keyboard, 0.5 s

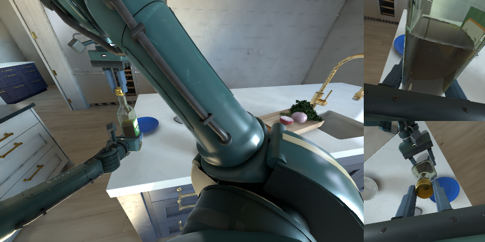R -226 139 430, 0 100 0, -98 0 20, 31. L -228 366 445, -1 30 95, 100 0 1, 62. Camera 473, 0 54 84, 100 0 0

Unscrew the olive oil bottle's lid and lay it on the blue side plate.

R> r9 q13 x31 L> x10
